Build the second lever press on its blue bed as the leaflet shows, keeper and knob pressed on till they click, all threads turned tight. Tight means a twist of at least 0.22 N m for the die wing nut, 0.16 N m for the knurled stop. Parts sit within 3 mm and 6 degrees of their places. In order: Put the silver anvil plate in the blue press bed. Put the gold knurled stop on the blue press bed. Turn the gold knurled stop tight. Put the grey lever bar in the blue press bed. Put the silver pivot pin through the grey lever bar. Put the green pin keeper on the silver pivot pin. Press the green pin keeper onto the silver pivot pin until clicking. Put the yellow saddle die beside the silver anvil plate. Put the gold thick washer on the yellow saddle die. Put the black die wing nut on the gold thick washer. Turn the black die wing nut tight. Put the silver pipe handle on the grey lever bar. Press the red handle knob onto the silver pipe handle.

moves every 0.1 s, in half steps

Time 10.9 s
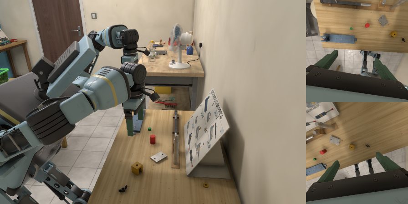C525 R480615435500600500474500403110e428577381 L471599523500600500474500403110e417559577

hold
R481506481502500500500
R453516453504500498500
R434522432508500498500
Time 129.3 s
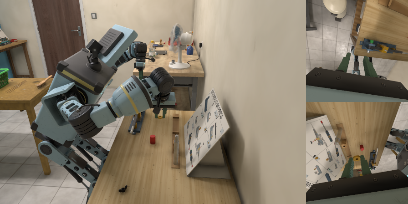C525 R503617465496591541400498495021e438600421 L479633614498598480491480402039e448606690

R427448598512450504500e510480512
R427452602514452502500
R431456604514458500500
R433462608510470500500
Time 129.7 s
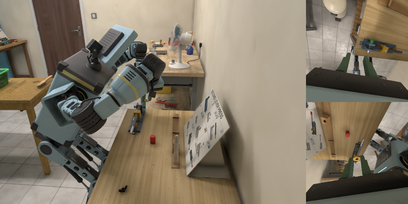C525 R488607487482588545407500463021e441597424 L479633614498598480491480402039e448606690

R437470608506484502500
R439476612e517472522
R439482616e519468525
R443492616e525470531
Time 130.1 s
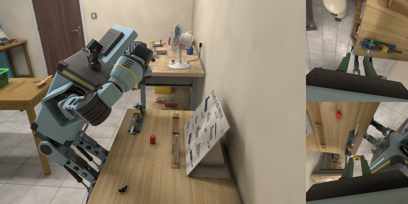C525 R476603507480587545409500459021e445591429 L479633614498598481491480402039e448606690

R447500618e533470541
R453512617e537472547
R457522619e542474555
R465538617e546480563
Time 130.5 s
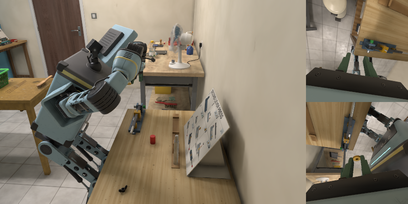C525 R465607535480587545409500459021e452585439 L479633614498598481491480402039e448606690

R473552613e548486567
R487566602e548498565
R497580592e548510563
R508586572e541520551
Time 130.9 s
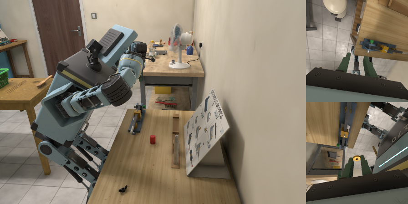C525 R462622555479587545409499459021e462584453 L479633614498598481491480402039e449606690

R515584554
R521578535502500500500
R523572523
R524564515
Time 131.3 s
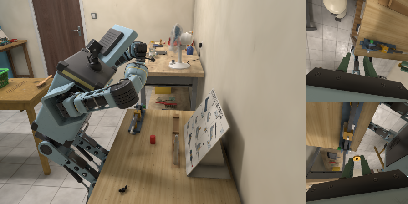C525 R466638562479587546409500459021e469591459 L479633614498598481491480402039e448606690

R524560511
R522552505e510522508
R520548501
R516542502
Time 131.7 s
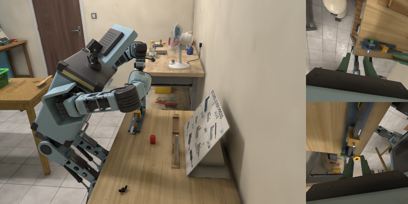C525 R471648563479586546409500459021e472596461 L479633614498598480491480402039e448606690

R514538502
R508532500
R502528500
R500516500
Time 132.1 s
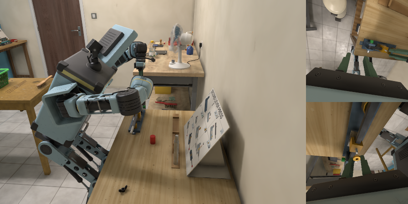C525 R472655563479586546409500459021e473601462 L479633614498598480491480402039e448606690

hold
hold
hold
R498508496494500496500
R498516494490500494500
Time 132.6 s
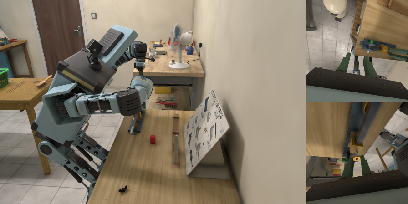C525 R472656563480587544409500459021e473600462 L479633614498598480491480402039e448606690

R498516496492500496500
R500512498
R500508500
R498508500
